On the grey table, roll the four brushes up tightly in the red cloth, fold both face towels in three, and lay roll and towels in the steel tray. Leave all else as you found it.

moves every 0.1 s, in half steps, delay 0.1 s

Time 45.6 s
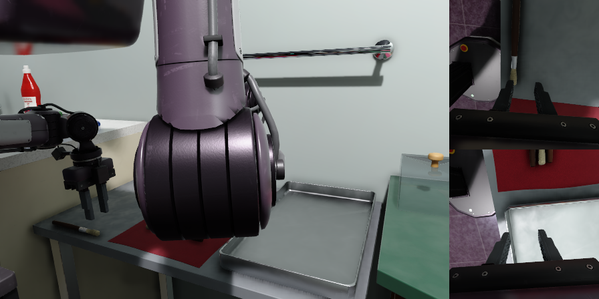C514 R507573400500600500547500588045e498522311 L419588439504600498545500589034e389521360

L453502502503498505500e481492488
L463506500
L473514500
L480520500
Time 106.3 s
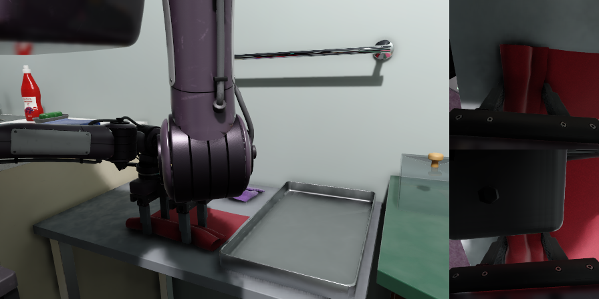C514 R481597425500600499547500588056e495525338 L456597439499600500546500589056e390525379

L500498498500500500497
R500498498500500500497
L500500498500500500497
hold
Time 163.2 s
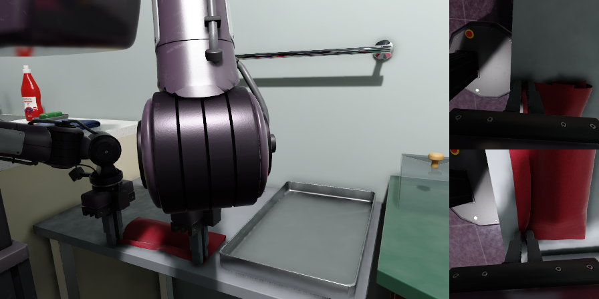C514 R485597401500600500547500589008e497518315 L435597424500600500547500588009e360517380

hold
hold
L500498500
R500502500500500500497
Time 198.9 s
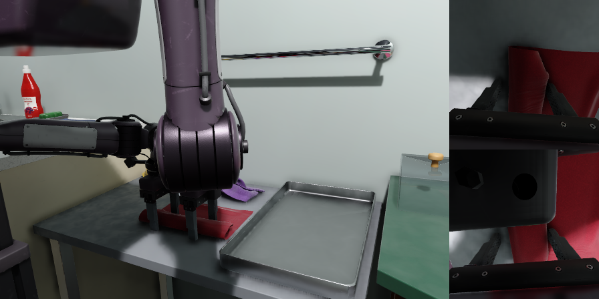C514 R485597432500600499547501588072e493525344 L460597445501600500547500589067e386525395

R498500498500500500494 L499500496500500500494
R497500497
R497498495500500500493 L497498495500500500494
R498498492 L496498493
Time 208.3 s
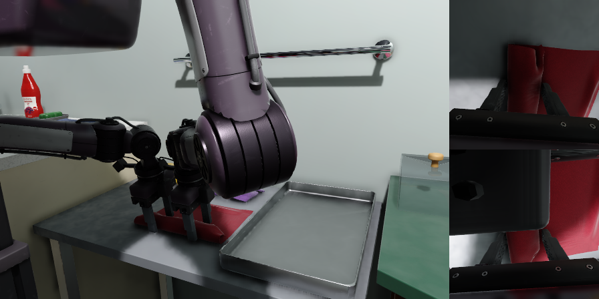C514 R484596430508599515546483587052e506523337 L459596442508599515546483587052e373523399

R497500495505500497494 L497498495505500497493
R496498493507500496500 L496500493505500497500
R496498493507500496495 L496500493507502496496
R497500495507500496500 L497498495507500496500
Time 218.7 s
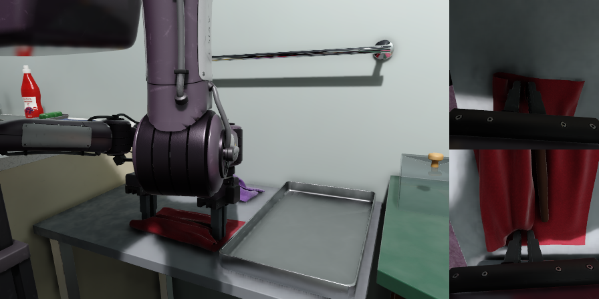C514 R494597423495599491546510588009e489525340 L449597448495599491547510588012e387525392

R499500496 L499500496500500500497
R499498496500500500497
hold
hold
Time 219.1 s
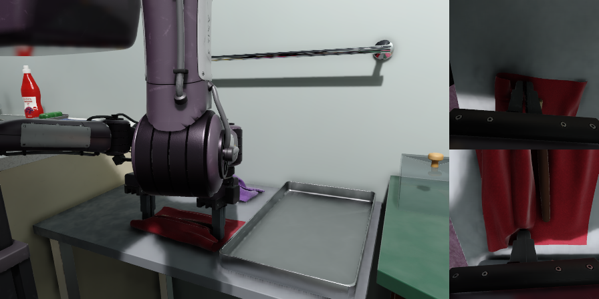C514 R494597422495599491546511588000e489525340 L449597447495599491547510588004e387525392

L498500498500500500497
hold
hold
R498494500503500497500 L500498500503498497500
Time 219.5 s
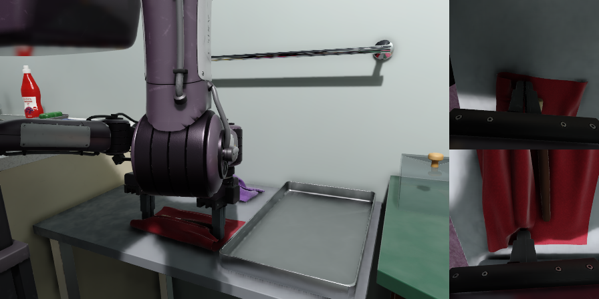C514 R494597422495599491546511588000e489525340 L449597447495599491547511588002e387525391

R500488500505500497500 L500492500505498497500
R502484498507500496500 L500488500505500497506
R500482500507500496500 L500486500505500497500
R502482502505500497500 L498482502507500496500
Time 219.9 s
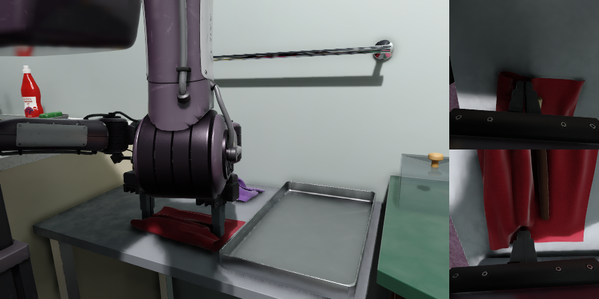C514 R494595422497600494547507588000e490525337 L449595447497600493546507588002e385525391

R505480503505500497500 L499480504507500496500
R505478503507500496500 L499478506505500497500
R505478503 L499478506505500497500
R504486501504500499500 L498486502
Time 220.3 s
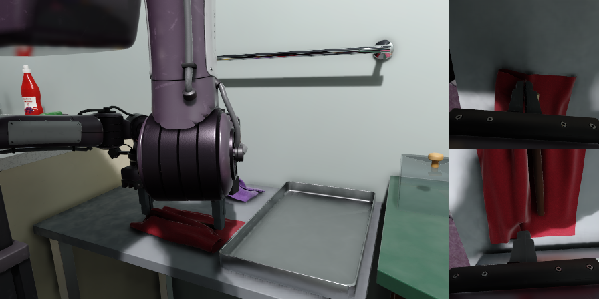C514 R495590423500600499547501588000e492524335 L449591448500600498547502588003e382525390

L498494500
hold
hold
hold
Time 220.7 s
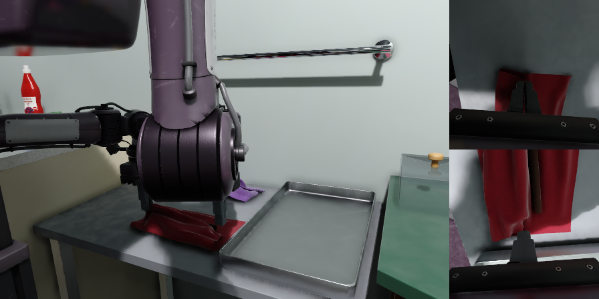C514 R496589424500600500547499588000e492524334 L449589449500600500547500588003e381524390

hold
R497502503496500501534
R495508505495500503500
R495510505495502503500
R495512503495502503500
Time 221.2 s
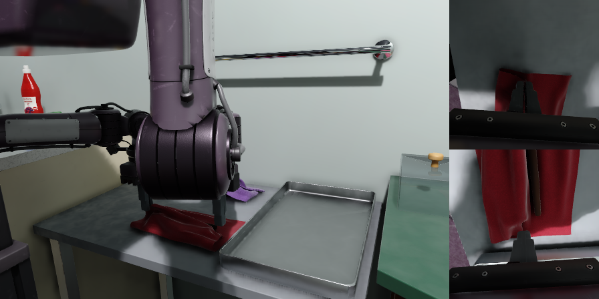C514 R495590424499600498547503588000e491525336 L449589449500600500547500588003e381524390

R497514503497500503500
R500516500
R502518498498500500500
R499518496
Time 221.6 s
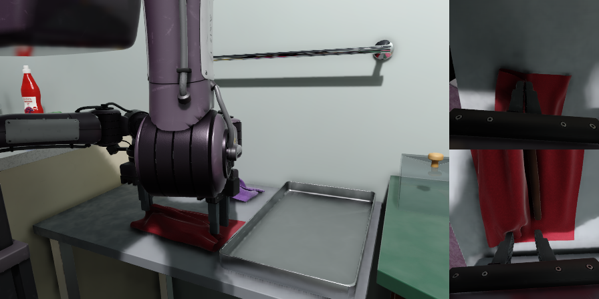C514 R495594425497600495547506588034e490525339 L449589449500600500547500588003e381524390

R498516498498500500500
R500512498498500500496
R497506497
R496502493
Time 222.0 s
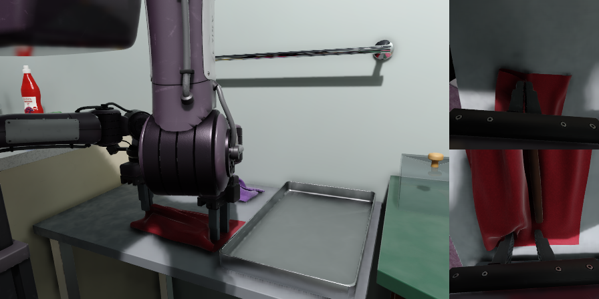C514 R495597425497600493547507588034e490525340 L449589449500600500547500588003e381524390

R496500491
R495500489500500500496
R495498489
R496498491500500500496
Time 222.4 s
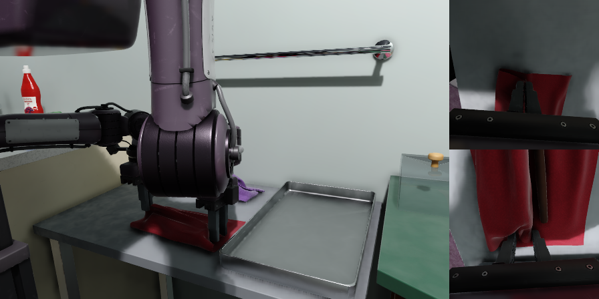C514 R494597423497600493547507588026e490525339 L449589449500600500547500588003e381524390

R496500493
R496500493500500500496
R497500495
R497498495502500500496
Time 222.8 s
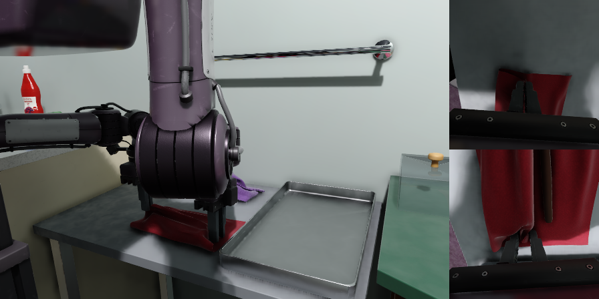C514 R493597422497600493547507588018e490525337 L449589449500600500547500588003e381524390

hold
R499500496500500500496
R500500498
R500500500500500500497
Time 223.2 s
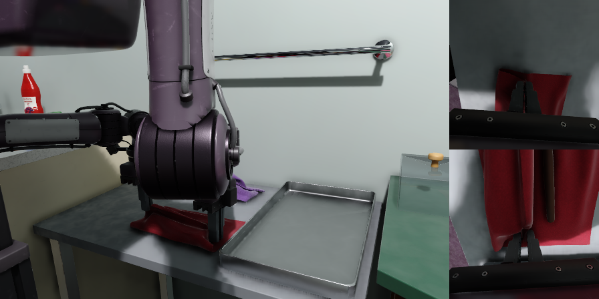C514 R493597421497600494547507588010e490525336 L449589449500600500547500588003e381524390

hold
R500498498500500500497
hold
hold
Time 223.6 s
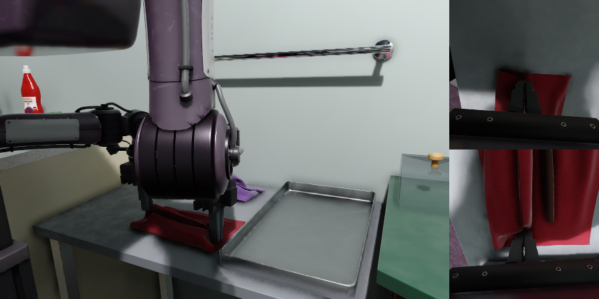C514 R493597421497600494547507588002e490525337 L449589449500600500547500588003e381524390

hold
hold
R500500498500500500506
hold
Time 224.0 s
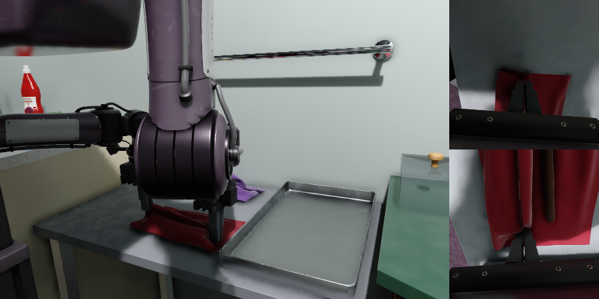C514 R493597421497600494547507588002e490525337 L449589449500600500547500588003e381524390

R500498500
R500490500502500500500
R500484500503500497500
R502482500503498497500
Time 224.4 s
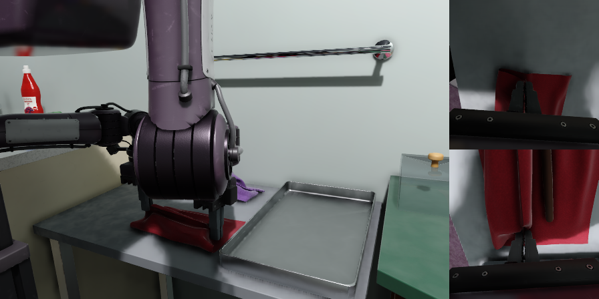C514 R493596421497600495547506588002e490525336 L449589449500600500547500588003e381524390

R502482502504498499500
R503484503504500499500
R503484505503500497500
R506484507503500497500
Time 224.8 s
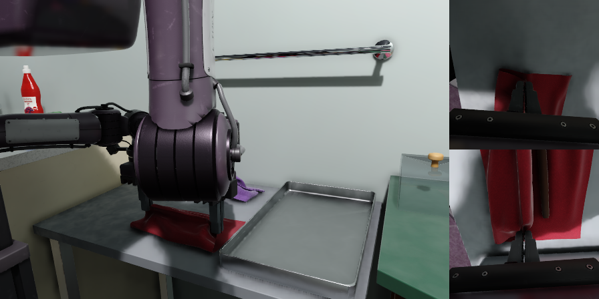C514 R494592422499600497547503588002e491524335 L449589449500600500547500588003e381524390

R506482509
R508484510504500499500
R508486510
R505490505
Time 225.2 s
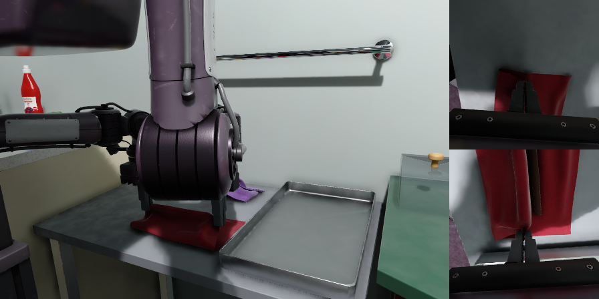C514 R496589424500600500547500589002e491524335 L449589449500600500547500588003e381524390

R500496502
hold
hold
hold
R506500507 L505498511
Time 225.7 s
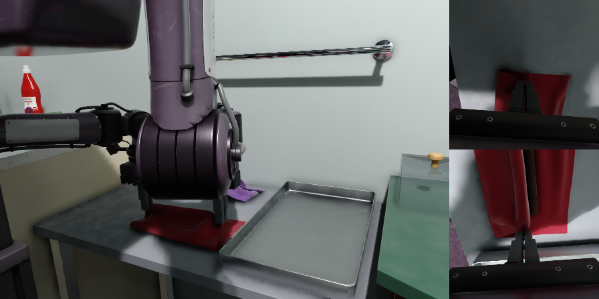C514 R496588425500600500547500588002e491525336 L449589449500600500547500588003e381524390

R510500516 L511498522
R513502520 L512498526502500502500
R513502520502500498500 L511498524
R511506520 L511502520
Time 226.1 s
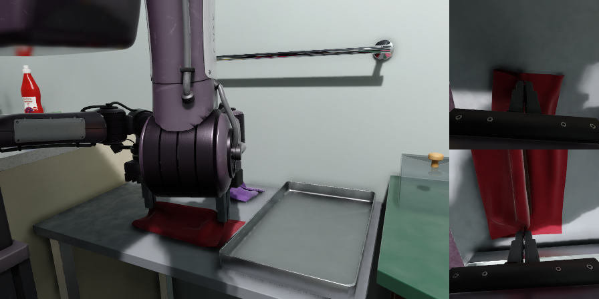C514 R498589428500600500547501588002e491525339 L451589453500600500547500588003e384525393

R508510519 L510508518
R508514517 L508514517
R507516515 L505518515
R504518509 L504518509
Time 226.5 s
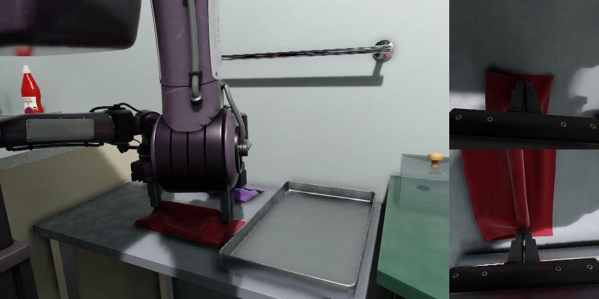C514 R500591433501600500547500588002e493525343 L453591457499600501547500588003e387525396

R501518504 L503518503
R500516500 L500516500
R500514498 L498514498
R496510491 L496508491
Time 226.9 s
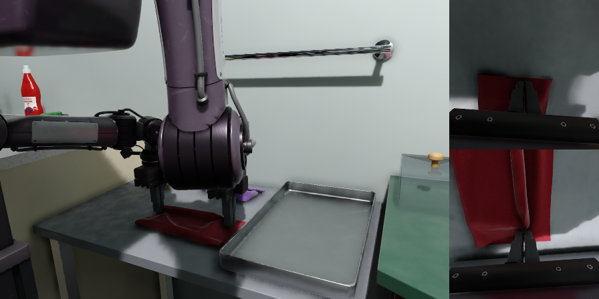C514 R501595434501600500547500588002e494525345 L454595459500600501547500588003e388525398

R492504483 L492504483
R491500479 L489504480
R489500480 L489502478
R489498480 L489502478
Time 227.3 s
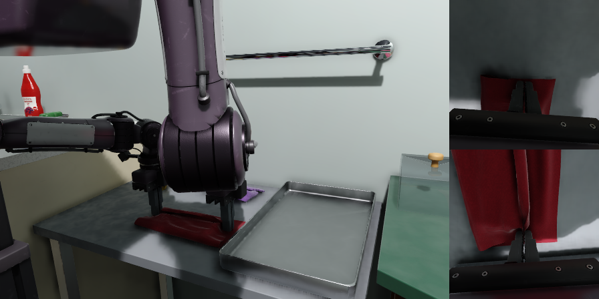C514 R500597431501600500547499588002e495525343 L453596457500600501547499588003e386525397

R489498480 L487504478
R489500480 L487502476
R492500481 L489502478
R495500487 L493504485
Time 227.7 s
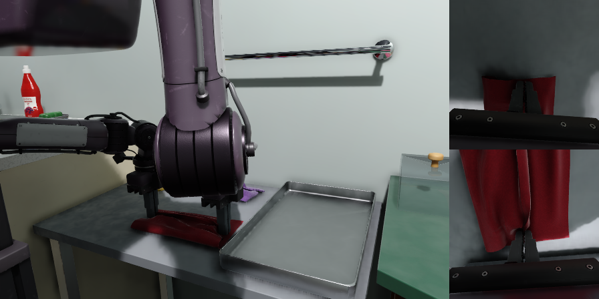C514 R498597427501600500547499588002e494525339 L450596452500600501547499588003e383525394

hold
L497502497
hold
hold
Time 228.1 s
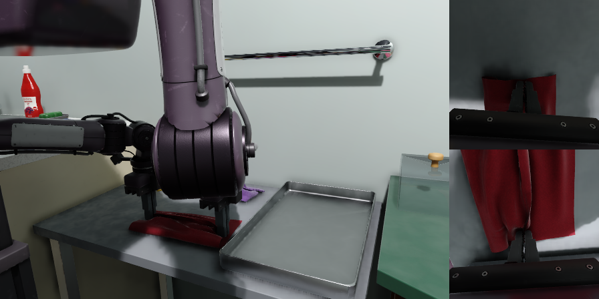C514 R497597426501600500547499588002e494525337 L450596451500600501547499588003e382525394

hold
R503498505 L501502504
R507498513 L505502511
R508498517 L505502515
R508498517 L505502515
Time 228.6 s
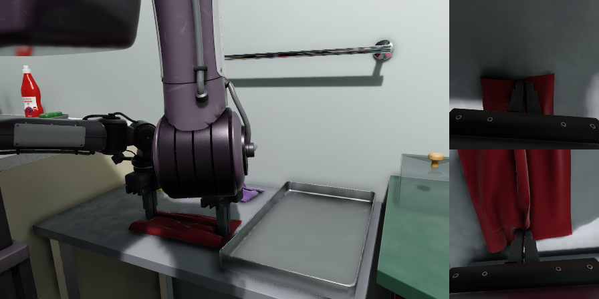C514 R498597427501600500547499588002e494525339 L450596452500600501547499588003e383525394

R510498516 L505502515
R509496514 L507502515
R507498515 L507502515
R507498515 L505500515
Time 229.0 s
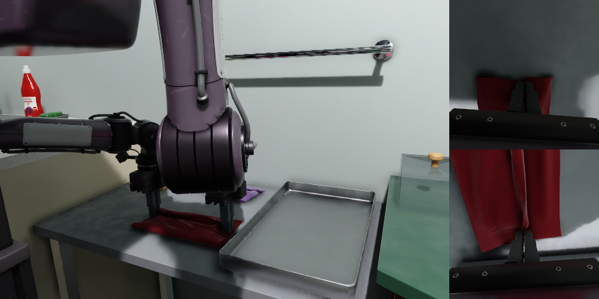C514 R500596431501600500547500589002e494525343 L452597456500600501547500589003e385525397

R506498509 L502500510
hold
hold
L500502498
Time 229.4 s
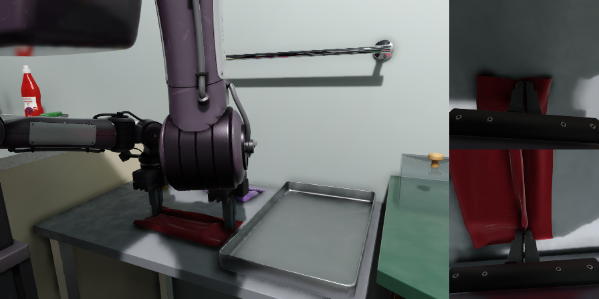C514 R501596433501600500547500588002e495525345 L453597458500600501547500588003e387525398

hold
L500500498
R498498498 L498496498
R497496495498502502500 L497492495498502498500
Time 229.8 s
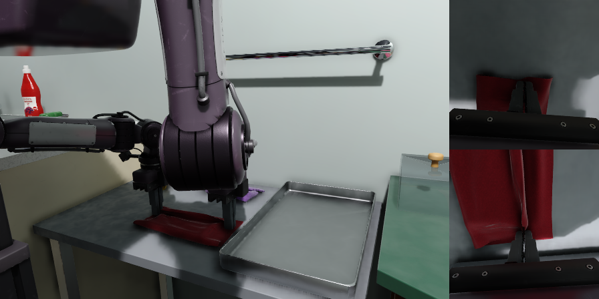C514 R501596433501600500547499588002e495525345 L453597458500600501547499588003e387525398

R495496489 L494494489
R492498481500500500500 L492498483
R489500476 L489498480
R486500474 L489498476
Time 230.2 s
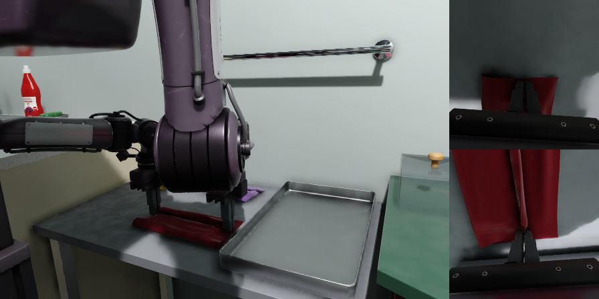C514 R500596431500600500547500588002e494525343 L452596456500600500547500588003e386525396

R488500474 L487500476
R489500478 L489498480
R489500478 L489500480
R489498480 L490500482
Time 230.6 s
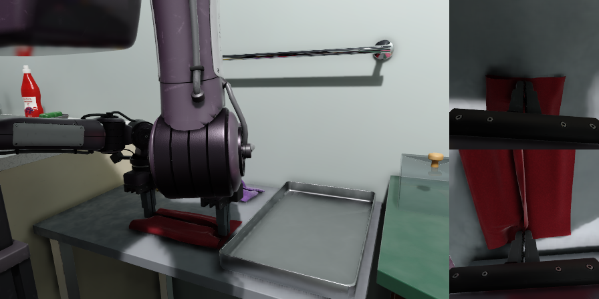C514 R497596426500600500547500588002e493525338 L449596451500600500547500588003e383525393

R489500480 L489500480
R492500481 L492500481
R495500487 L494500489
hold
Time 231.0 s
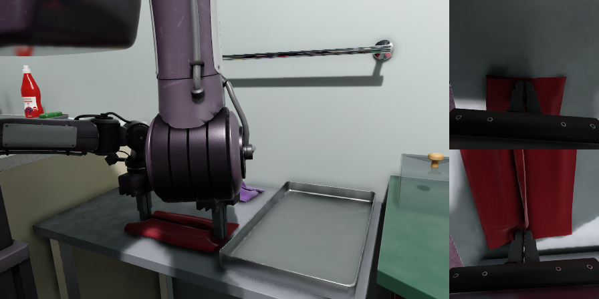C514 R495596422500600500547500588002e494524334 L447596447500600500547500588003e380524390

hold
L500500498
hold
R500496500498500500490 L500498500498500502490
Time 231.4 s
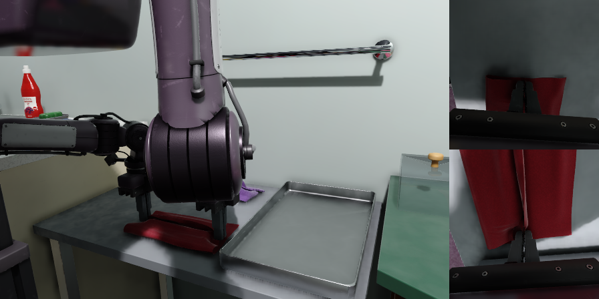C514 R495596422500600500547500588002e493524333 L447596447500600500547500588003e379524390

R500490502495500503500 L500494502495498505500
R501488504491500506500 L503490503491498506500
R503488505489500506500 L503488503489500506500
R503490505487500505500 L503490505487500507500
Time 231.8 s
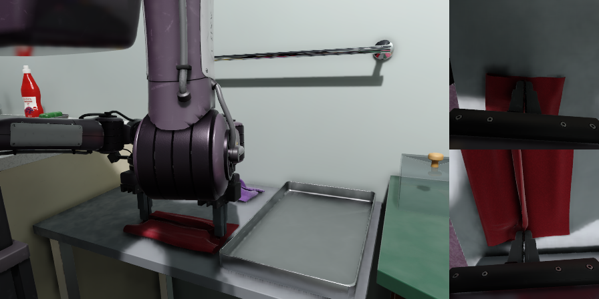C514 R496594422497600495547506588002e490525336 L448595448497600495546506588002e383525391

R503492505485500505500 L503492505485500507500
R503494505487498507518 L504494507487500507518
R501496506493498506500 L503496505
R500498502 L500498502498500502500
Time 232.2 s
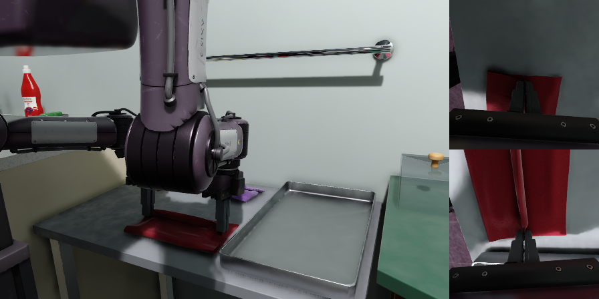C514 R497593424492599485546517587002e486525344 L449593449492599485546517587002e391525393

R500498502 L500498500
R503498503502500498505 L503498503500500500512
R506498507 L504498509
R507498513502502500500 L507498515502500498500
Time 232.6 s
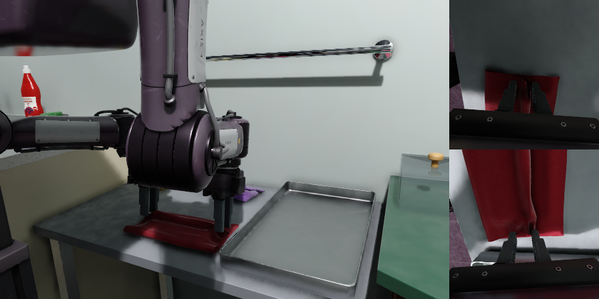C514 R497593425492599485546517587024e486525346 L449593450491598485546517587024e392525394

R508498519504502499500 L510498516503500497500
R508496519 L508496517504500499500
R507496515502500498500 L507496515504500499500
R506494511503500497500 L507494513505500497500
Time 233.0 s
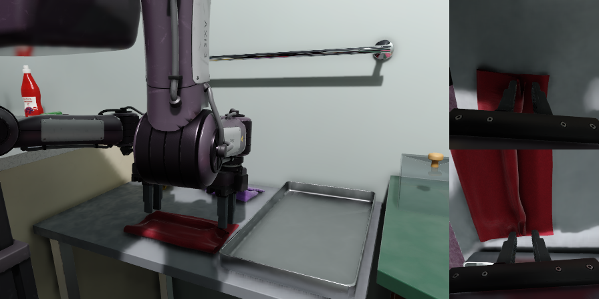C514 R499592429493599487547515587024e487525348 L451593454492599487546515587024e394525396

R505488505509500496500 L502488508507500496500
R500480502511500495500 L500482502511500494500
R498474498513500493500 L500474498513500493500
R498474498511498494500 L500472498511500494500
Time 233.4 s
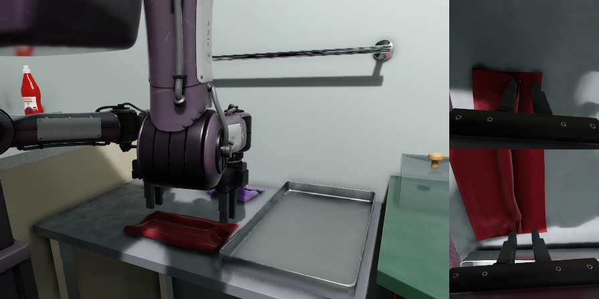C514 R500589430496600493547508588024e488525347 L452590456496600493547508588024e392525396

R500484500 L500482498
R500494500502500500500
L500500500
hold
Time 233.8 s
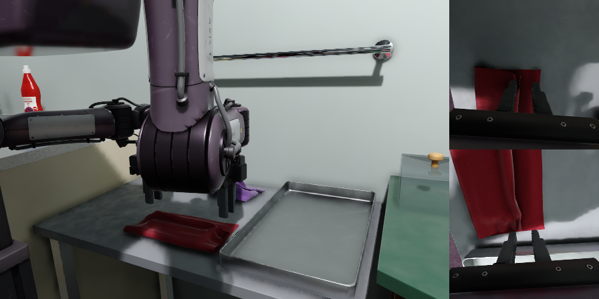C514 R500587430498600497547503588024e489525343 L452587456498600497547504588024e389525394

R491500498500500500540 L502500491500500500540
R471500496500500500540 L511500473500500500540
R452500494500500500540 L517500457502500500540
R448500495500500500540 L520500453502500500540
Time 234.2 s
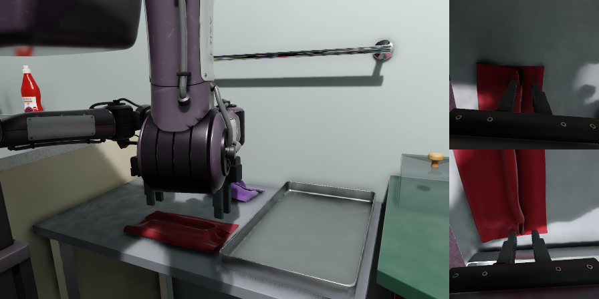C514 R496587430498600497547503588024e489525343 L454587452498600497547504588031e388525394

R452500494500500500540 L519500457500500500540
R460500494500500500540 L515500464500500500540
R468502493500500500540 L509502467500500500540
R475502489500500500540 L504502472500500500540
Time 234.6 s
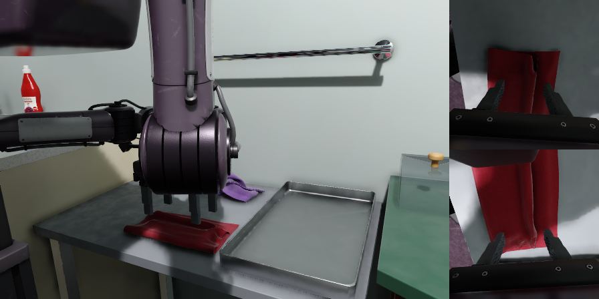C514 R487587429498600497547503588064e490525341 L457587445498600498547503588064e385525393

R481504488500500500540 L499502478500500500536
R487508487 L496508482
R491514488502500500500 L495514487502500498500
R495518489 L494520489
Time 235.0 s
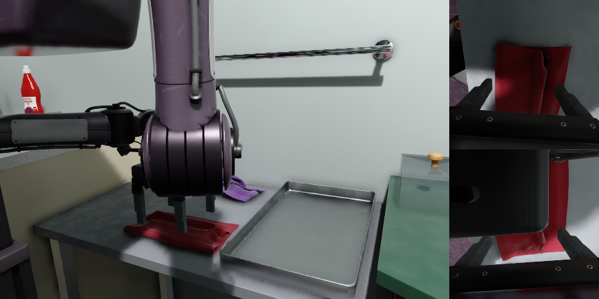C514 R482589427499600497547503588109e491525340 L457589439498600498547503588104e383525392

R498520490502500500500 L494520491502500500500
R496520493502500500500 L496520493502500500500
R497520495 L499518496
R499518496502500500500 L497518497
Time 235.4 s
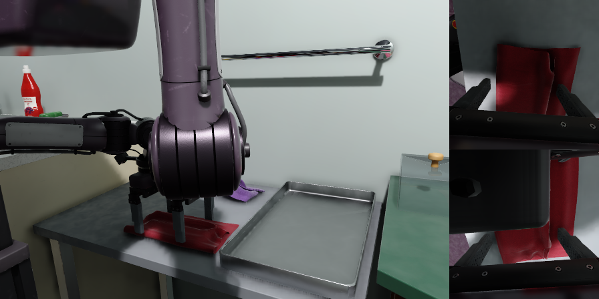C514 R481593425499600498547502588109e493525338 L456593438499600499547501588110e380525392

R500516498 L497516497502500500500
R497512497502500498500 L499512496
R497508495 L499508494502500498500
R496504493502500500500 L496506493
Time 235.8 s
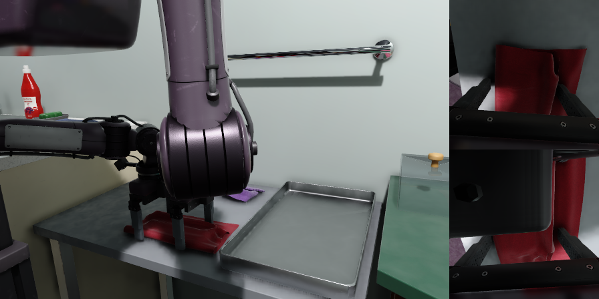C514 R481597425500600499547501588109e495525338 L456597437499600500547501588110e380525394

R496502491 L494502491
R494500489 L496500491
R494500489 L495500489
R495500489 L495498489
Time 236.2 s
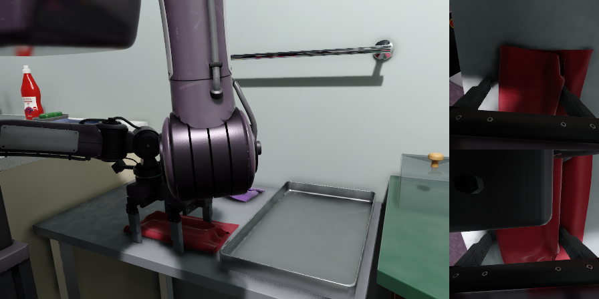C514 R480597423500600500547500588109e496524336 L455598436500600500547500588110e378524393

R495498489 L494498489
R494498489 L494500489
R493500487 L493500487
R495500487 L493498487
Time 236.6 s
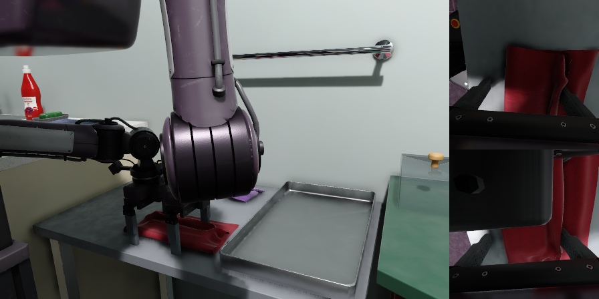C514 R479597421500600500547500588109e497524335 L454597434500600500547500588110e376524392

R493498487 L495498487
R493498487 L495500487
R493500487 L493500485
R493500485 L493498485
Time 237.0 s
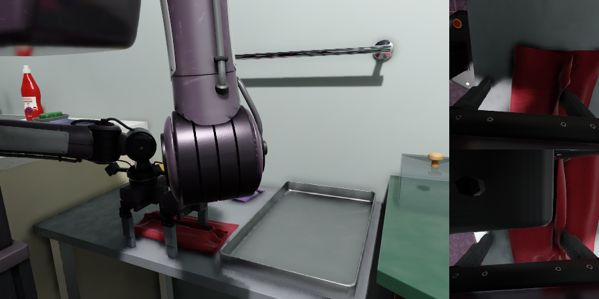C514 R478597418500600500547500588109e497524332 L453597431500600500547500588110e374523391

R493500485 L493498485
hold
hold
L500500500
